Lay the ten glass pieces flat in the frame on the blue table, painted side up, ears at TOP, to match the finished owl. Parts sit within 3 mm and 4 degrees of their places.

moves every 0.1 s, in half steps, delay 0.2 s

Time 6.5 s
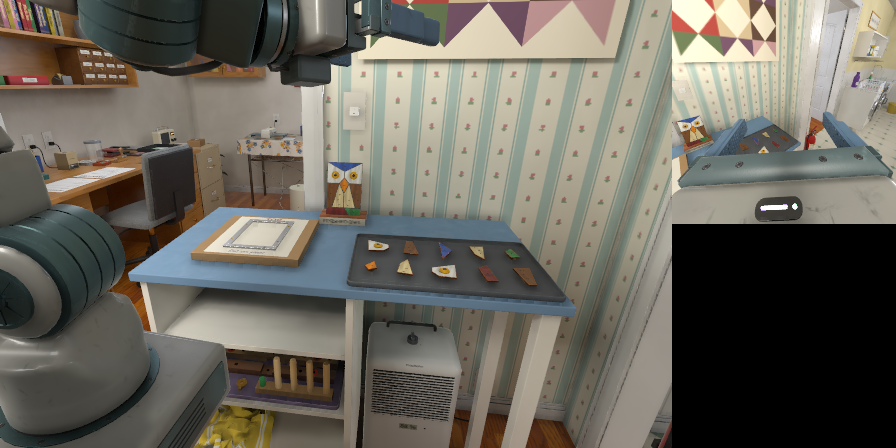C521 R510492356577506564564488424110e384459334

hold
R500504500
R500516500e500516500
R500530500e500532500
R500542500e500540500
R500550500e504538499
R502548500e504538499
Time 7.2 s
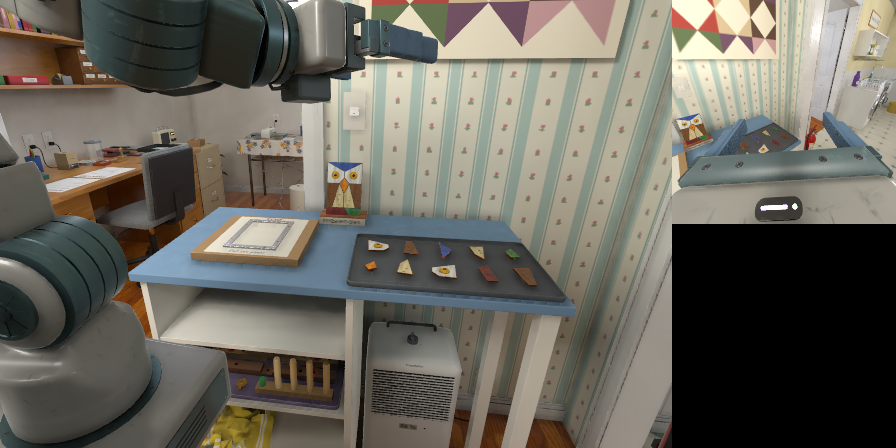C521 R510496356577506564564488424110e385462334

R502542500e500540500
R500542500e500542500
R498540500e498542500
R500538500e498542500
R500540500e500542500
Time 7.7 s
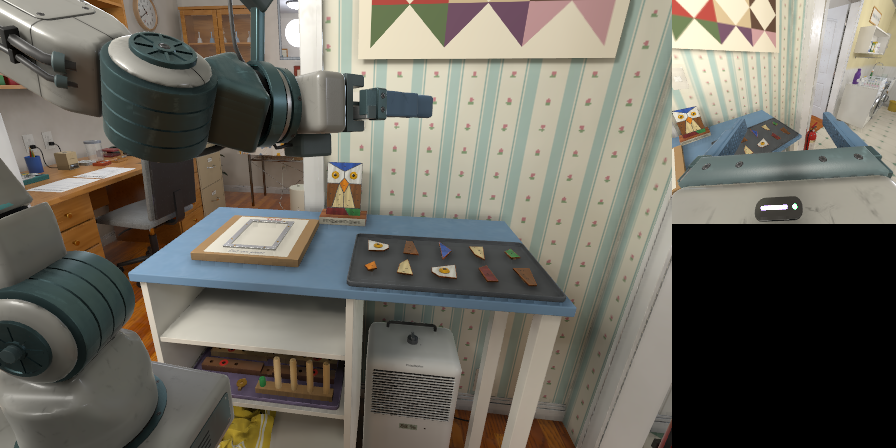C521 R511509356577506564564488424110e385473333

R500542500e500542500
R500540500e500542500
R500532500e496542501
R500520500e496534501
hold
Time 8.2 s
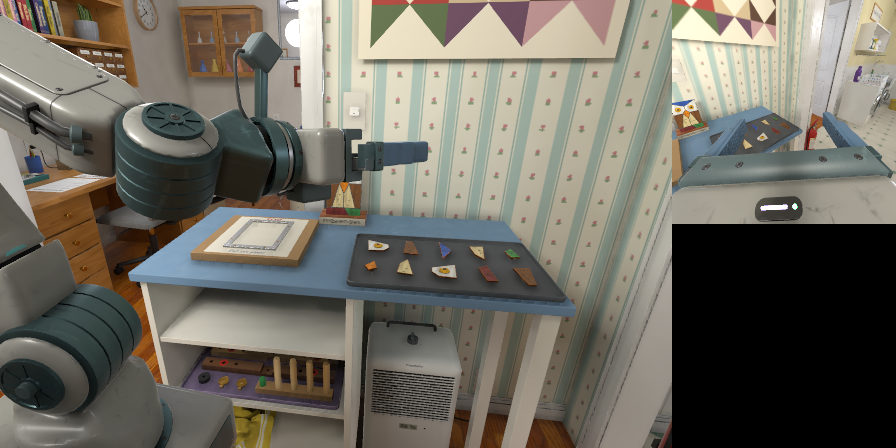C521 R510520356577506564564488424110e385487333

hold
hold
hold
hold
B501500497
B503500487
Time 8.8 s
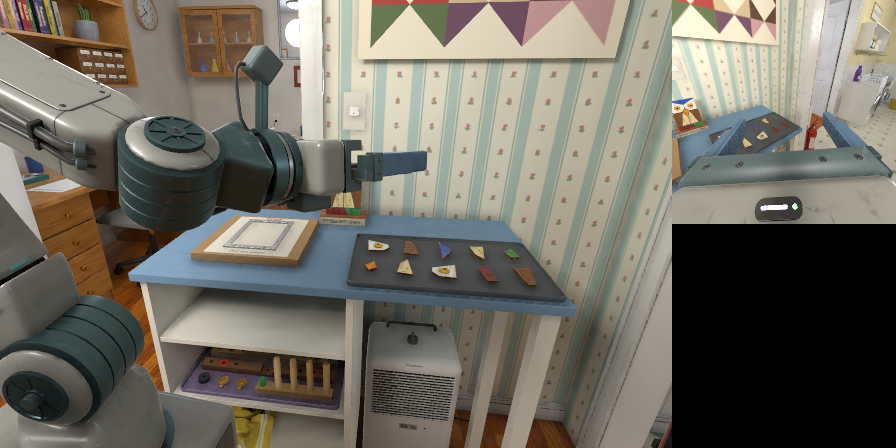C521 R510521356577506564564488424110e384488334

B507500471
R502500500 B510500454
B513499442
B515499433
B517499430
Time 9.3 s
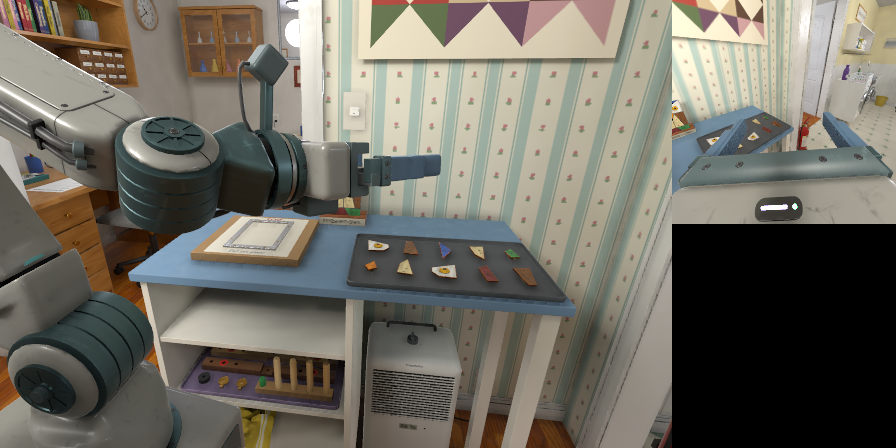C521 R515521348584506554555488417110e388488341

B517499430
R500500498 B516499433
B514499440
B511499452
B508499466
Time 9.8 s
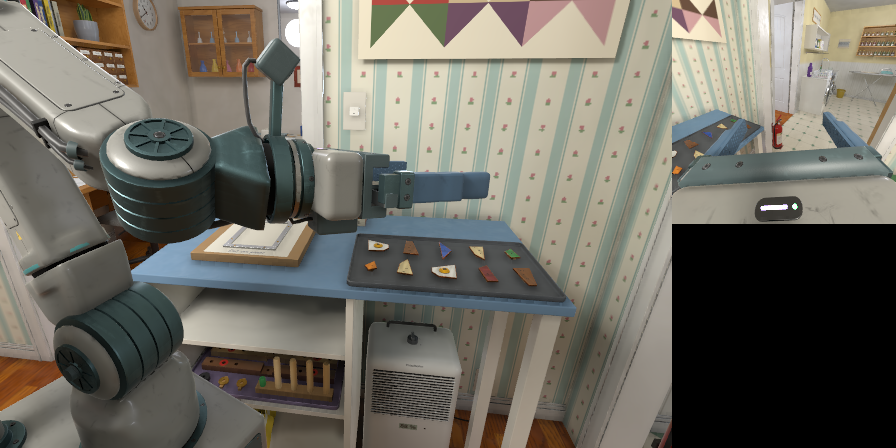C521 R522521330595506532532488406110e397488356

R500500500 B504500482
R500500502 B502500498
B503500514
B507500528
R502502502 B512500542
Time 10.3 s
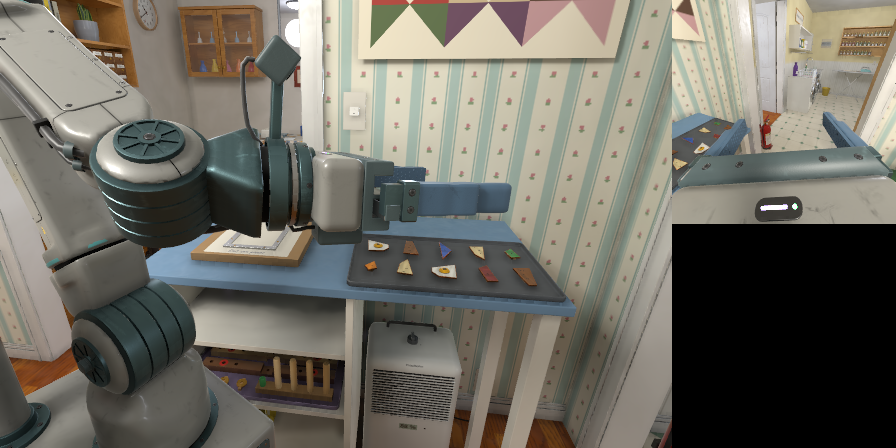C521 R524521326596506526526488404110e400488360

B515500553
R501500504 B518501562
B520501569
B522501574
B522501576
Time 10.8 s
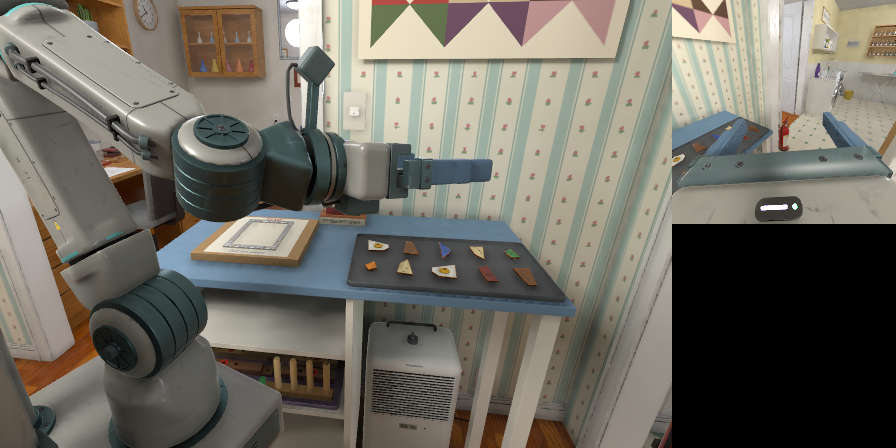C521 R527521351590506542543488411110e400489361

B522501577
B521501574
B519501569
B517501560
B514501549
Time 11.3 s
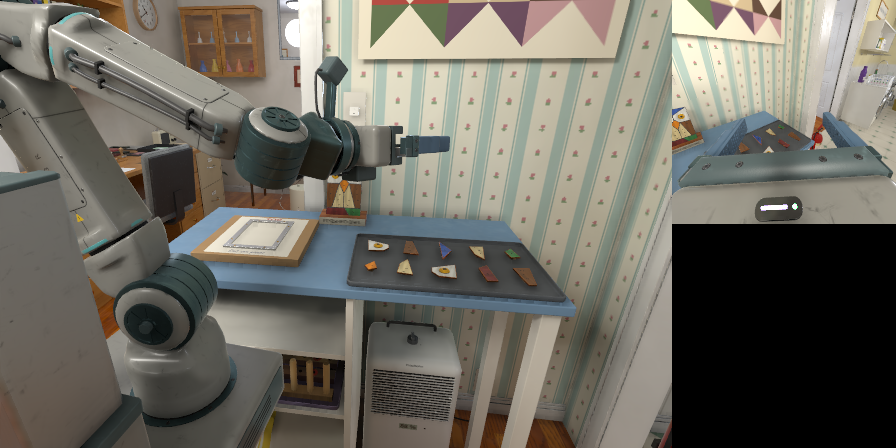C521 R524521391574507567567488427110e399489364

B511501537
R500500498 B507500523
hold
R501500496
hold
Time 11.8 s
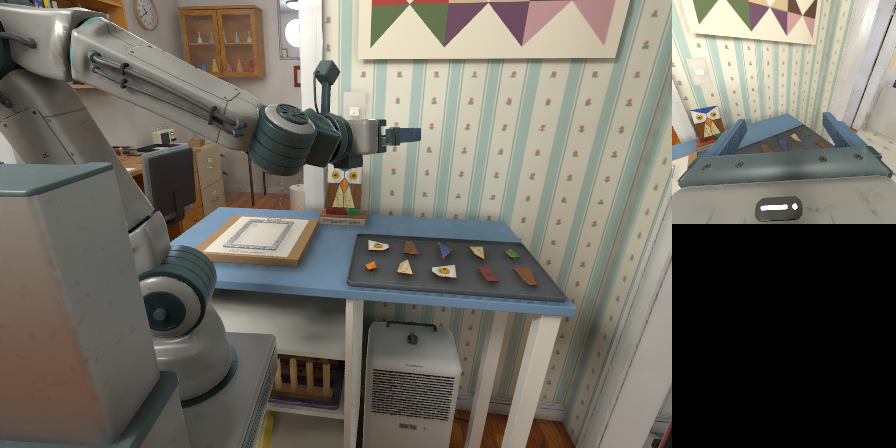C521 R519521407565506576576488436110e398489365

hold
hold
hold
hold
hold
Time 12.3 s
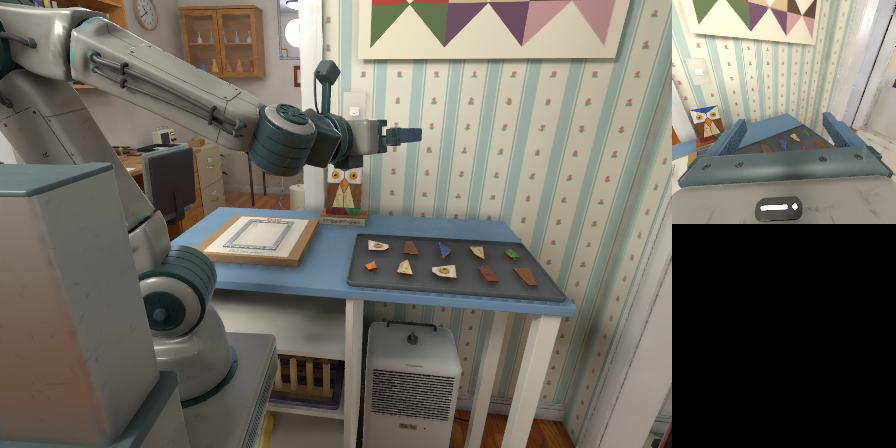C521 R519521406565506575575488435110e398489365

R504500501
R512502502496502499500
R523508505492504498500
R535512509488506499500
R547514512484508499500e536486516
R556518516480508498500e547484520
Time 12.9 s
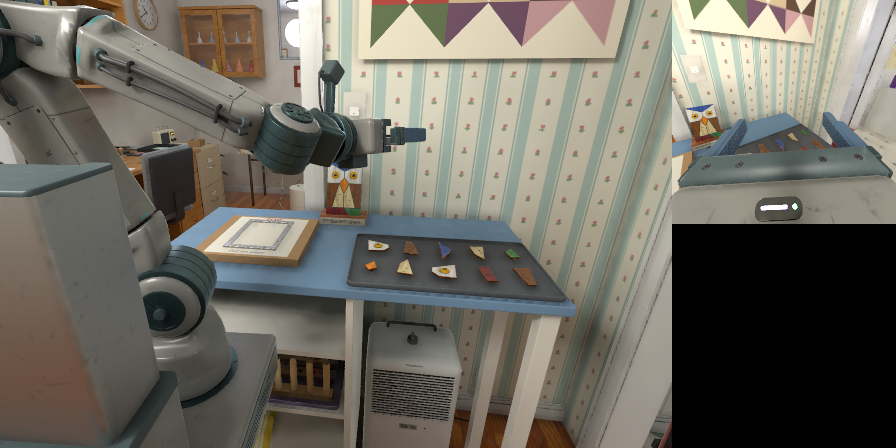C521 R522522407567508574574486435110e400488365

R565526520478510497500e555484518
R572530526476510497500e566484518
R577536531472510498500e574484518
R583544534471510500500e582486517
R584552538471508500500e591492515
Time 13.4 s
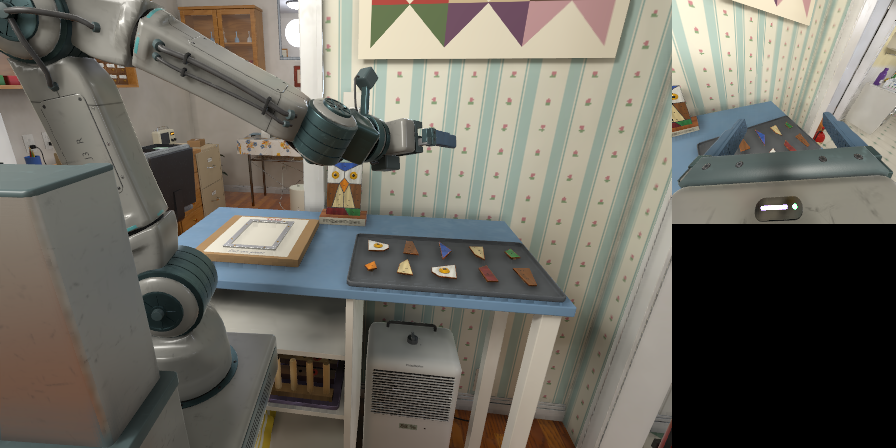C521 R538528412572520566569472433110e414483369

R583560544471506502500e598496513
R577566549470506506500
R573572552472504508500
R564576556473502511500e607514504
R555580559475500513500e609520499
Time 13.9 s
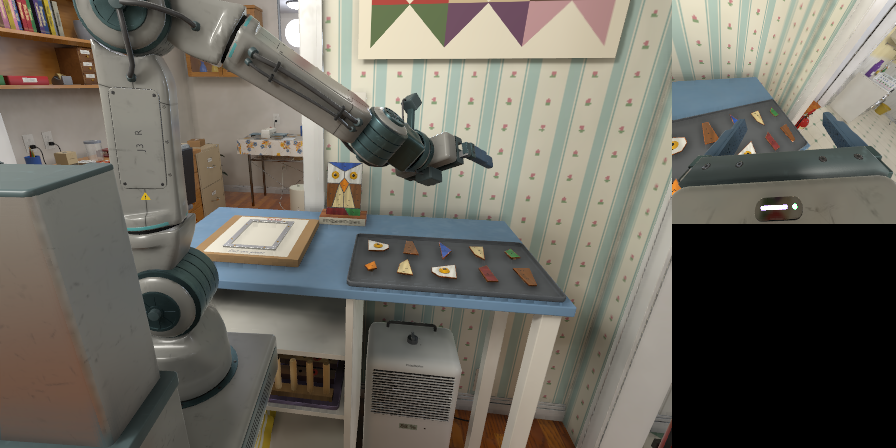C521 R562544425576540552565454440110e445482374

R545578557478498516500e608526492
R532578560482496519500e604534490
R522574558483494521500e601540485
R511566555487492524500e596546482
R501556553490490527500e589548478
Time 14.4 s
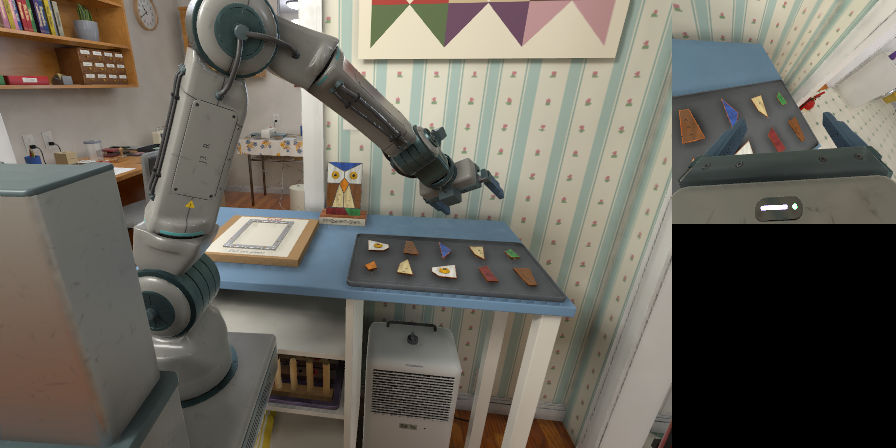C521 R574563439569558543572452450110e469488372

R494548550494488527500
R488538545498486528500
R486526538500484529500
R483516533502484527500
R482508529505484524500
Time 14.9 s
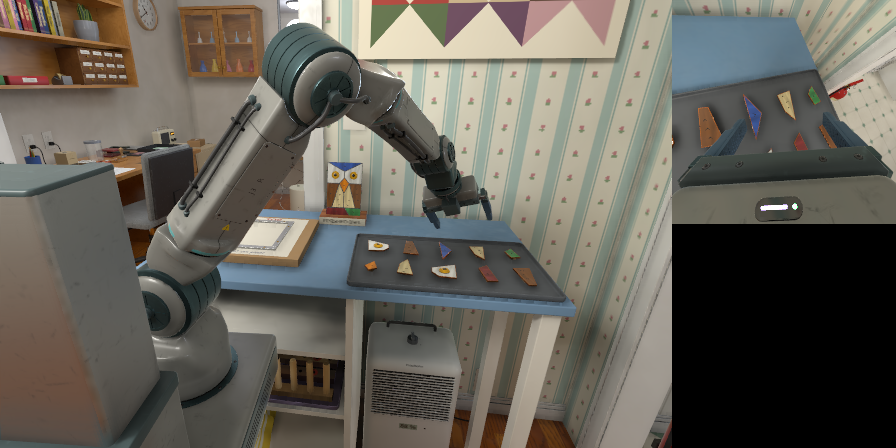C521 R574578453548576543586468461110e492501366

R483502523506484522500
R485496515508486520500e540548474
R485492511508486518500e534544475
R489492506507488514500e527536479
R492492507506490511500e519528486
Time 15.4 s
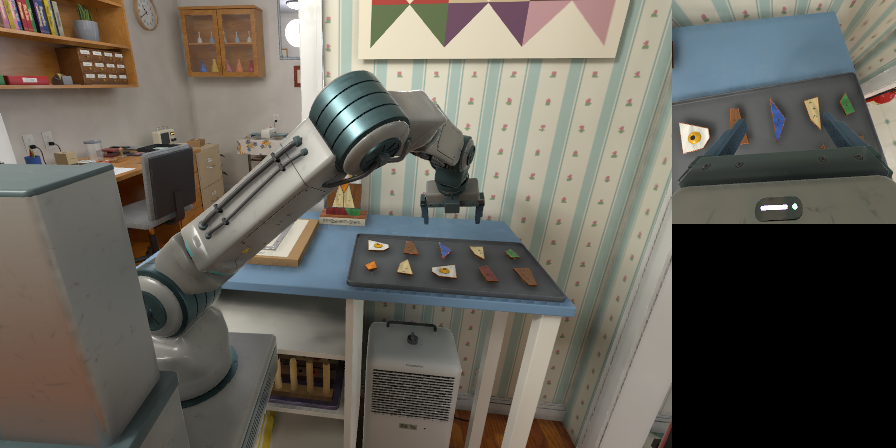C521 R569580460521582553596491475110e507516358

R495494503505494507500e515522489
R496496501503496505500
hold
R500498500
hold
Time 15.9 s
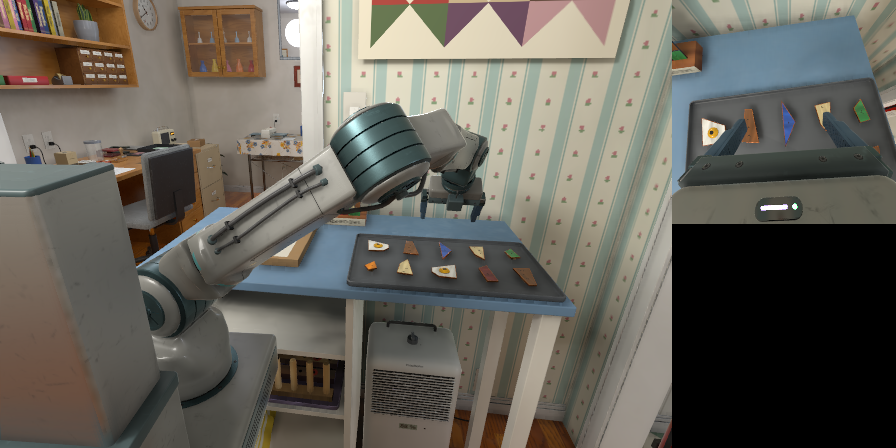C521 R567578461511581557598500482110e510521356

hold
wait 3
R503524505502500500500e513518499
R506546509e523536497
R510556512e524538501
R508554512500498498460
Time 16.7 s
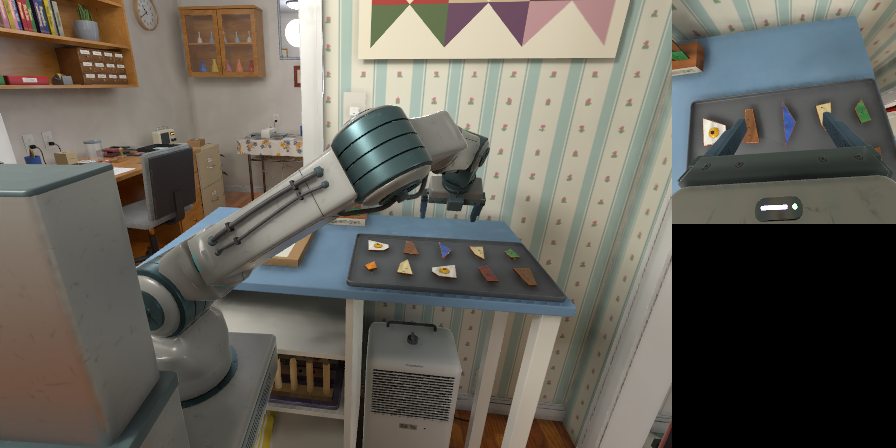C521 R568579461511581558598500482110e511523356

R508554512502500498460
R508554510502500498460
R505540507500500498468
R502522502
R498510500500500500500
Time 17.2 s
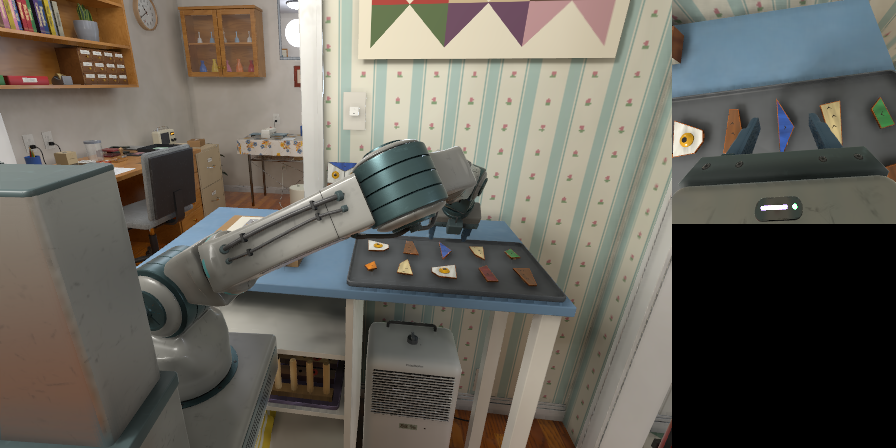C521 R570594464511580559598500482058e517532357

hold
hold
hold
hold
hold
hold
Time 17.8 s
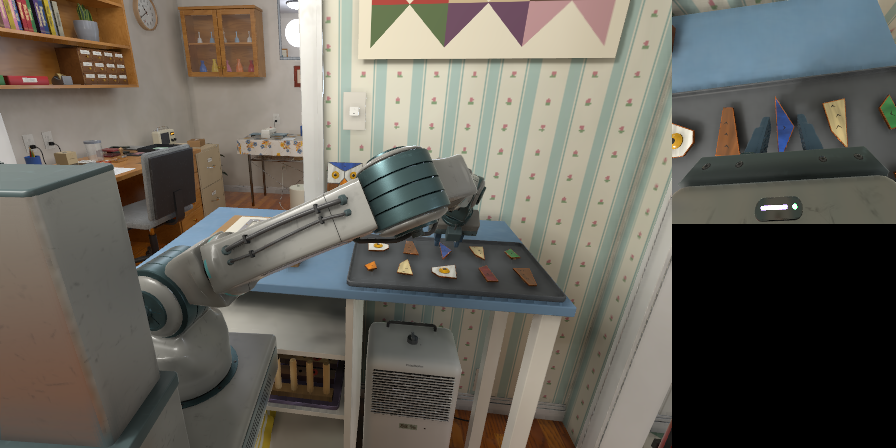C521 R570598464511580559598499482038e518533357

R502506500
R502514500
R500516500498500502500
R500510500
R500504500500500500500
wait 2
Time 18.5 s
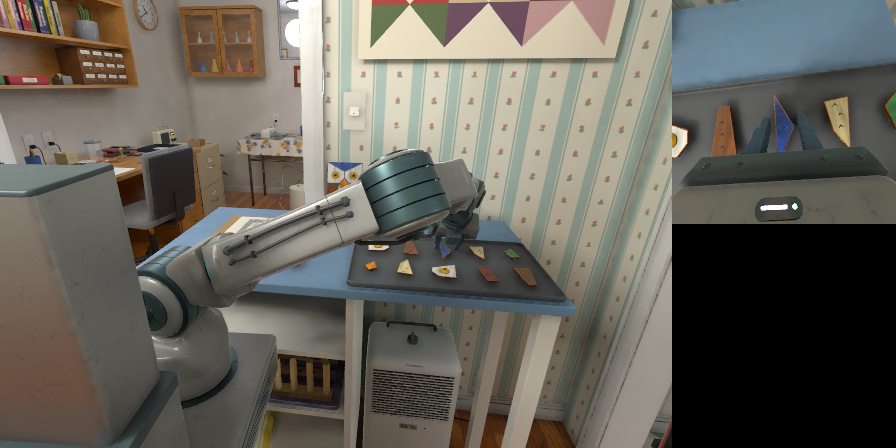C521 R571600465511581558598500482038e519534358

hold
R500500500500500500485
hold
hold
R500500500500500500493
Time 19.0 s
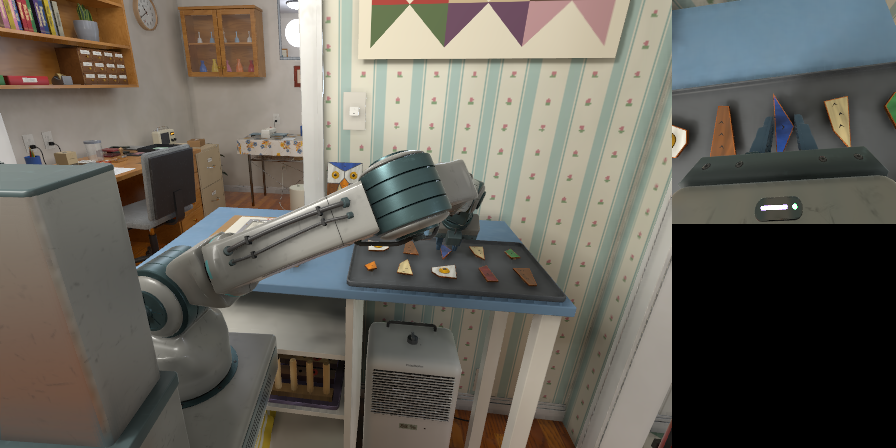C521 R571600464511580559598500482027e519534358

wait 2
R498486500500502500500
R495472503500506500500
R476460509500514500500
R452456516500522500500
R428462521498528500500
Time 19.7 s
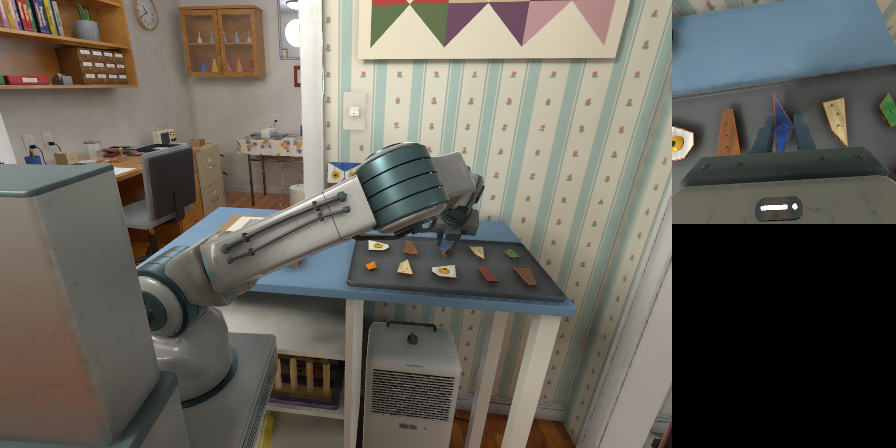C521 R570596465513580558598500479027e518532358

R412474528498532500500
R404486531500534500500
R402492530500536500500
R402498528498536500500
R402498530498536500500
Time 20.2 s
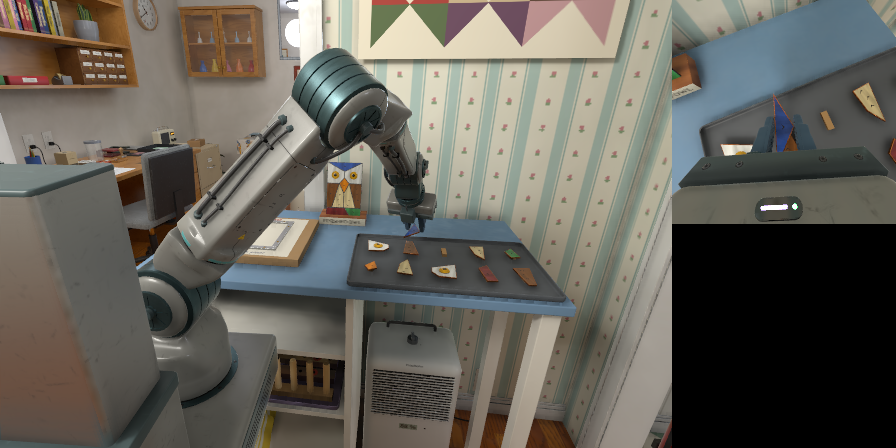C521 R548590472529580552588500452027e499506369

R402496530500536500500e391454579
R404496531500536500500
R404500529500536502500
R402500530500536500500
R400500530500536500500
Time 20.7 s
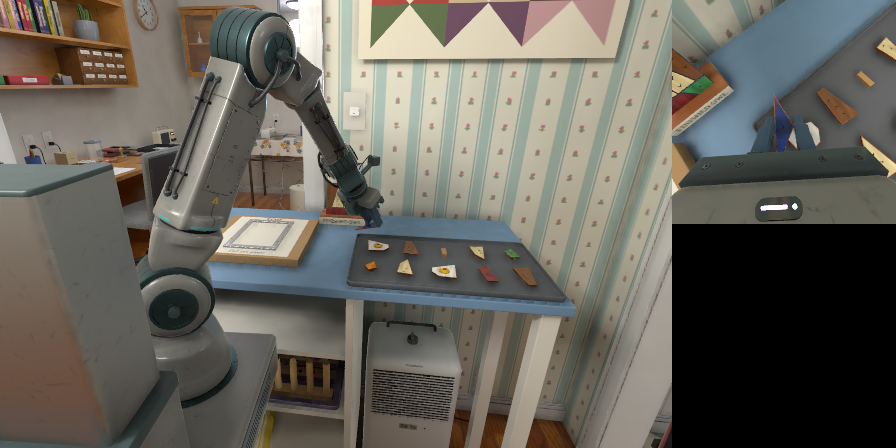C521 R522589480544580540568500426027e468490392

R401500532500534500500
R401500532500534500500
R399500532500536500500
R398500529500536500500
R400500530500534500500e488522557
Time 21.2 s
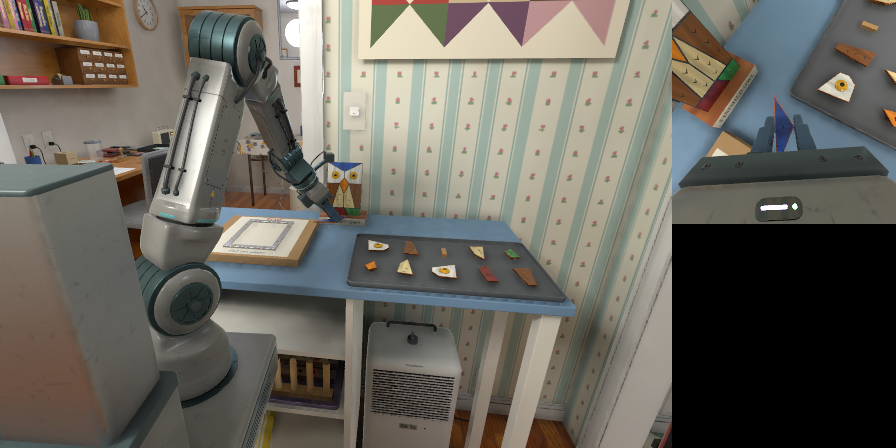C521 R495589488554580524540500409027e456489403

R400502530500534500500
R400502530500536500500
R397504531500536500500
R402506530500534500500
R419510526500528500500
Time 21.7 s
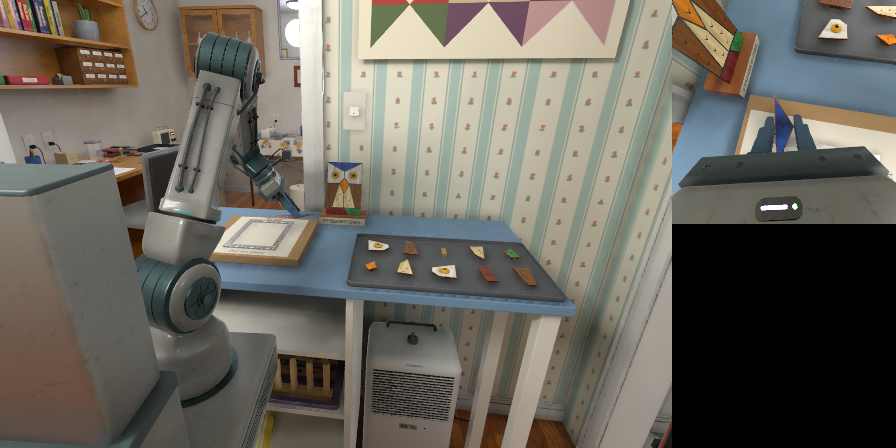C521 R467589496559580505508501400027e451495418

R437514519500522500500
R463516511500514500500
R485516505500508500500
R496510501
hold
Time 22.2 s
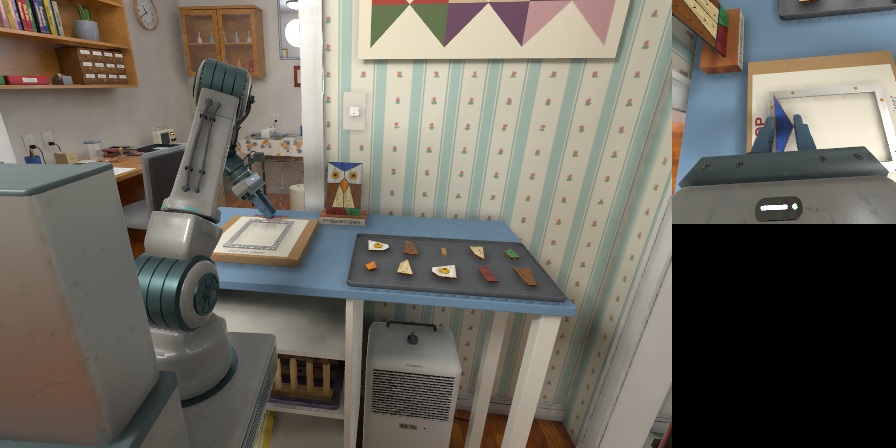C521 R450593501559580493487500401027e444505433

hold
hold
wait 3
R501512496508500500500
R499522494513500499500
R499518494508498500500
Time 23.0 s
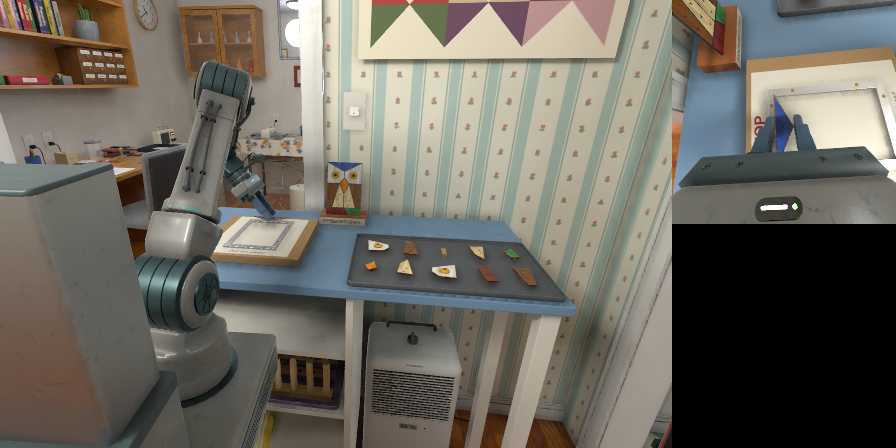C521 R449594501559581493486501401027e444505434

R500510500
R500504500502500500500
R500502500
hold
hold
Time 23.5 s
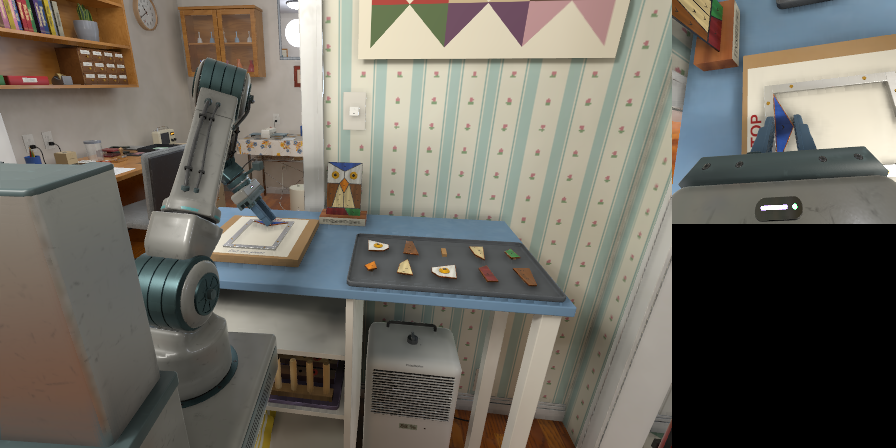C521 R449597500559581498487507401027e443504433

hold
hold
hold
R500500500500500500510
R500500500500500500504
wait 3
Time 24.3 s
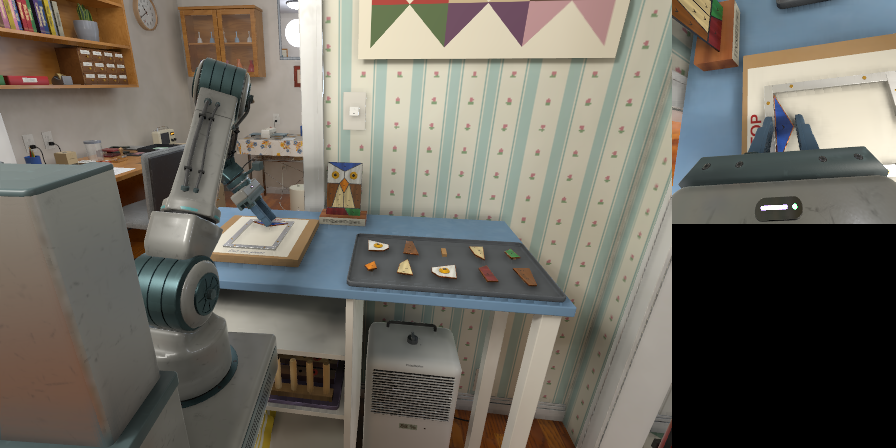C521 R449597500559581498487507401031e443504433

hold
R502486498500498500500
R507472495500496500500
R528468483500490500500
R553472470498484502503
R577478457498480502500
R588486449500476502500e530458425
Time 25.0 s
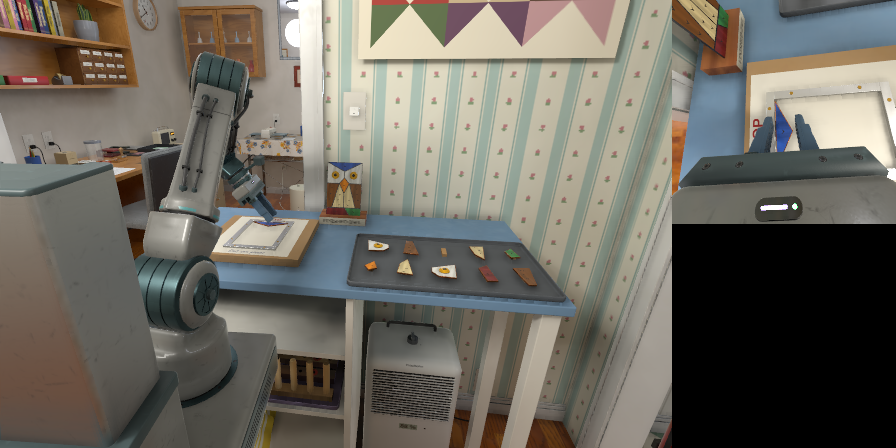C521 R452593499559581500490507401031e444501428

R591492446500474500500e524462423
R591496446498476500500
R591498448498476502500
R593500446498476502500
R594500444498474500500
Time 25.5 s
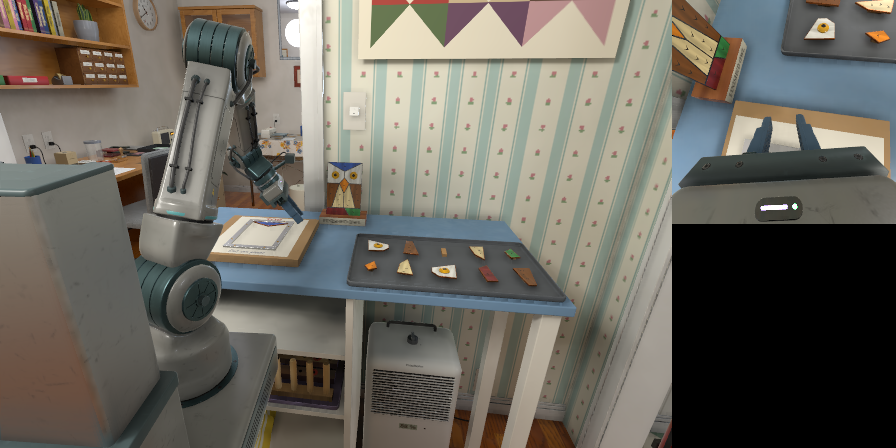C521 R477590485557581513514506401034e451489405

R591500448498474500500
R591500448498476502500
R591500446498476502500
R591498446498474500500
R591498446498474500500
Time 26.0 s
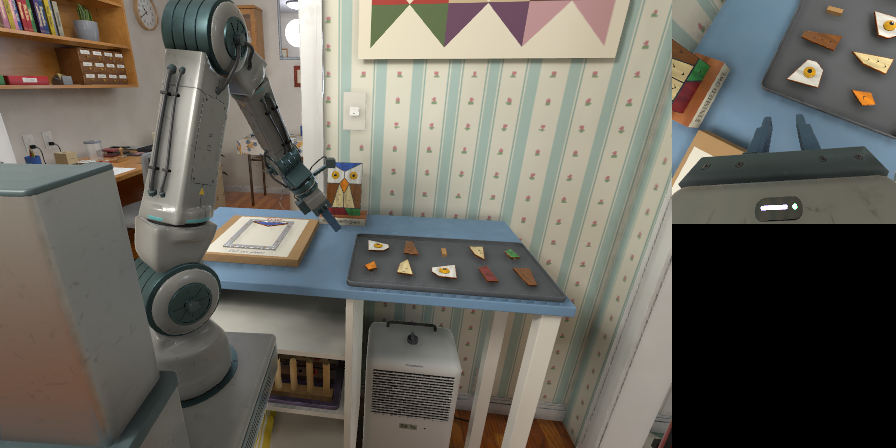C521 R500590472553582523535504406034e451485394

R593500446500476500500
R591500448500476500500
R581500454498478500500
R572500458498480500500
R568500459498480500500
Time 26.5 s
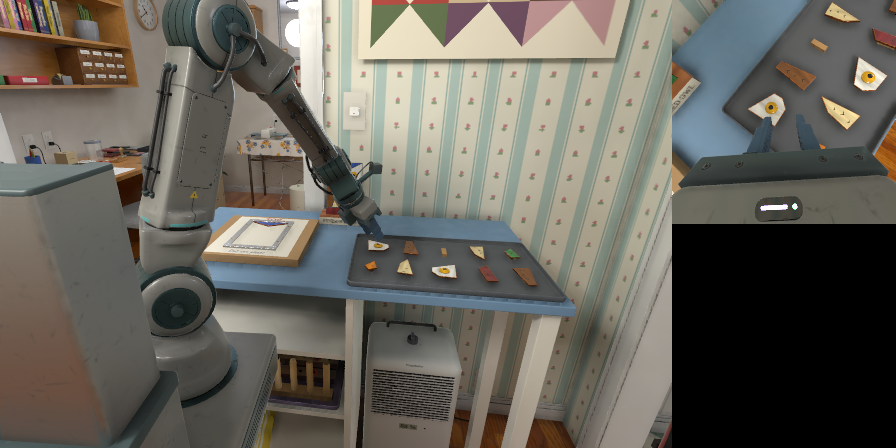C521 R525590457546582534556503417034e457485385

R573500456498478498500
R577502455498478498500
R582506452500478500500e593550399
R585512448500476500500
R576520451500478498500
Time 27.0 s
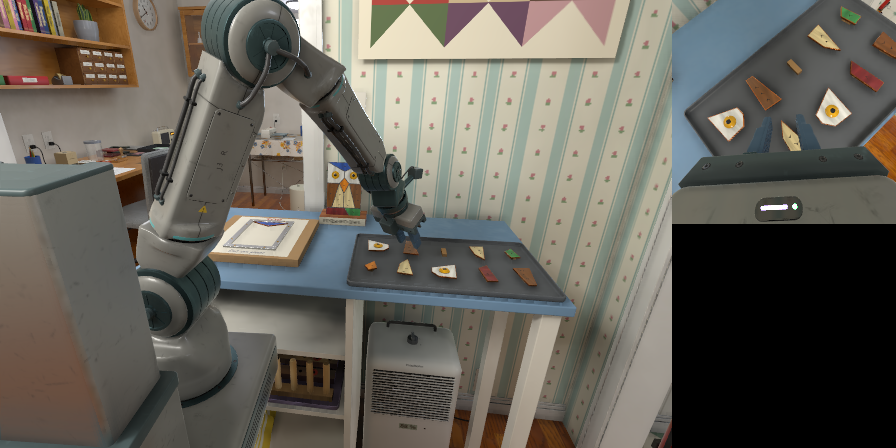C521 R545590446540582541571501429034e474490370

R556526467500482498500
R530526484498490500500
R514522493498494500500
R502512500
hold
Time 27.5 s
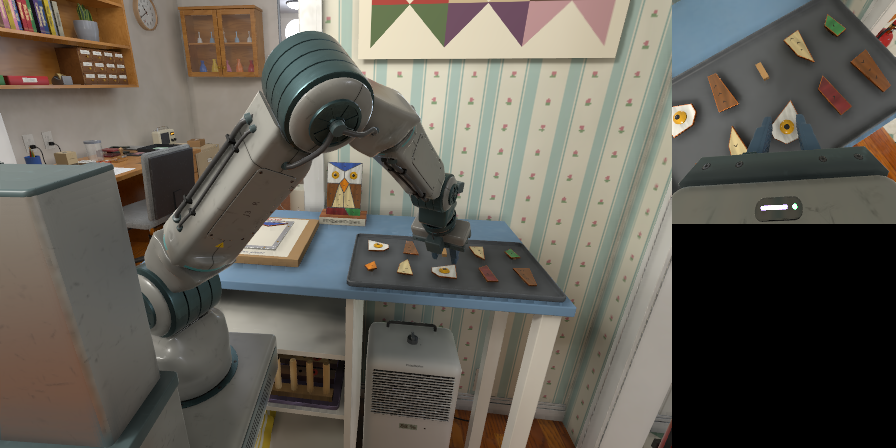C521 R562596435532583546582500443034e494505349

hold
hold
hold
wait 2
R500510500
R500520500
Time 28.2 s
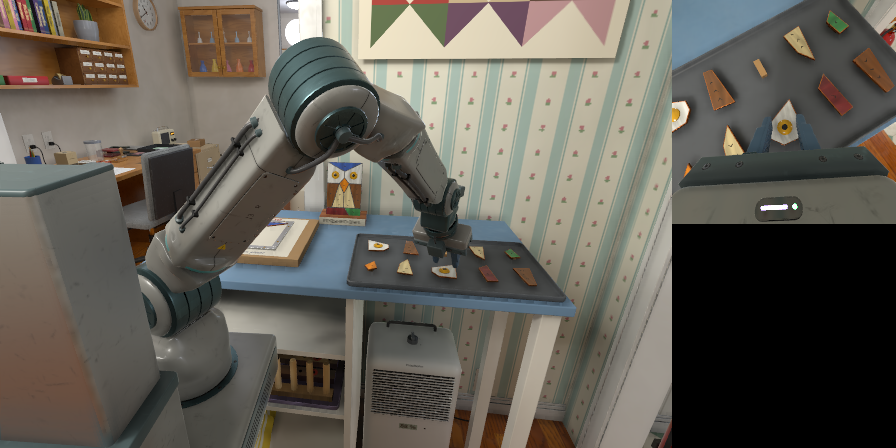C521 R562597436532583546583499444034e494506349

R500518500
R498512500
hold
hold
hold
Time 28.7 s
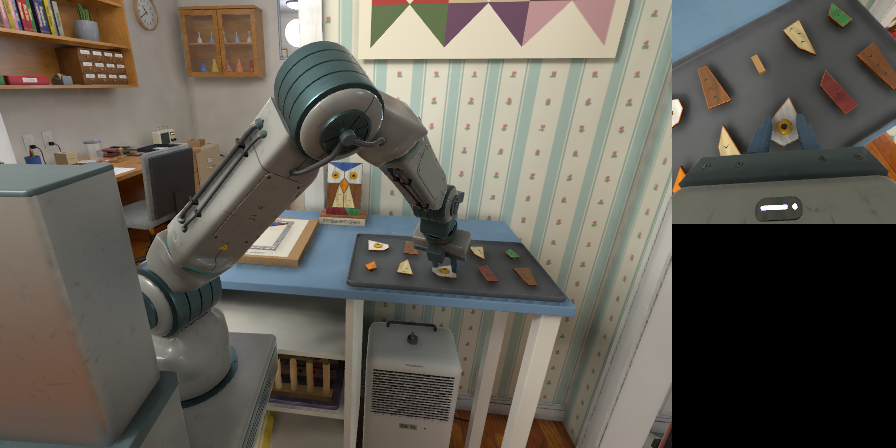C521 R562600436532583546583500444034e495506350

R500500500500500500485
hold
hold
R500500500500500500492
hold
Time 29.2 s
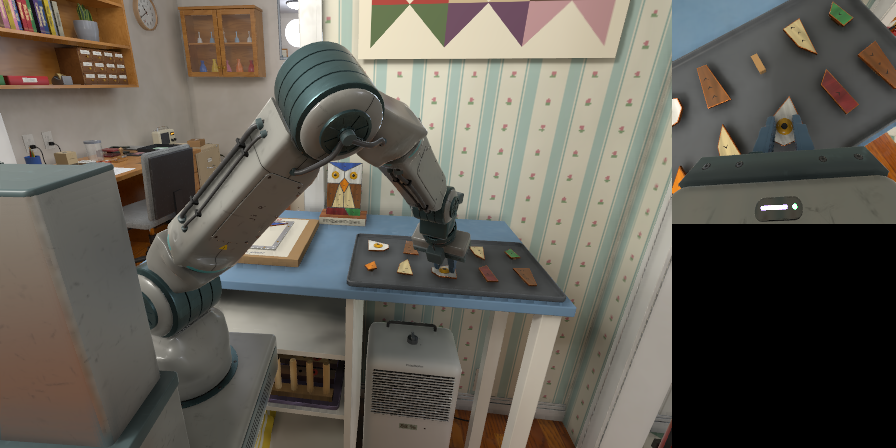C521 R562600436532582547583500444023e495506350

hold
R500486502
R493470505
R472460515500498500500
R449460526
R428466540500498500500
R412478551e455462531
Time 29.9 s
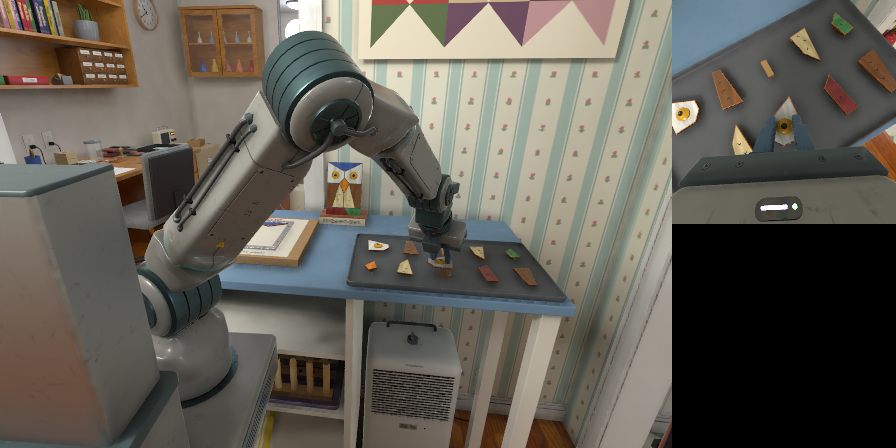C521 R558594438532583547583500444023e493504350

R405488553500496500500e453464537
R403494553
R403498553
R402500555500498502500
R404500555500496502500
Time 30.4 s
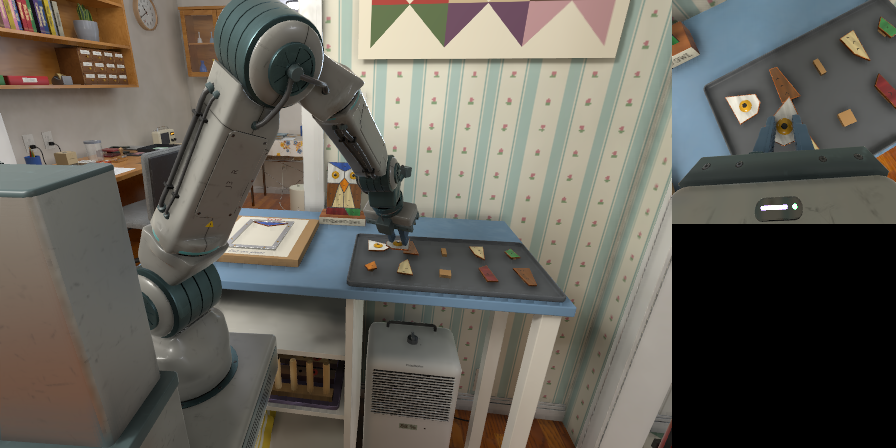C521 R531590453531582547584499446023e476491363

R406498558500496500500
R409500562
R412500567500496500500
R412500567
R411500563
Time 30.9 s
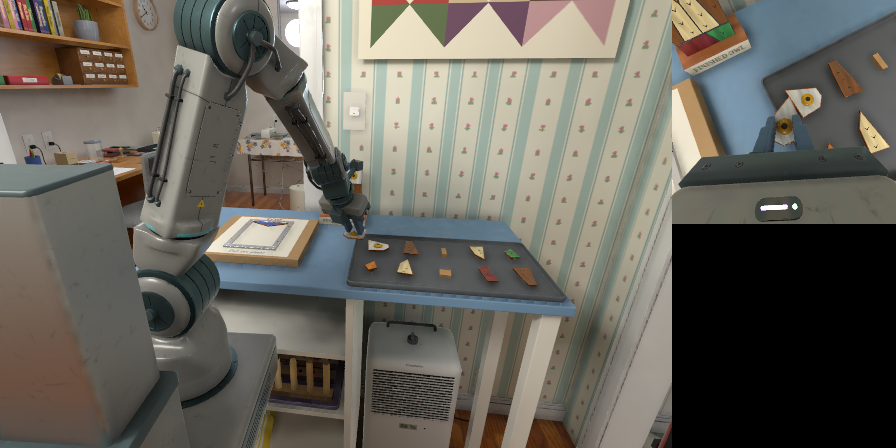C521 R508590467530583548585499448023e463486376

R404500555500498500500
R401500551500496500500
R397500543
R396502539500496500500
R398504538
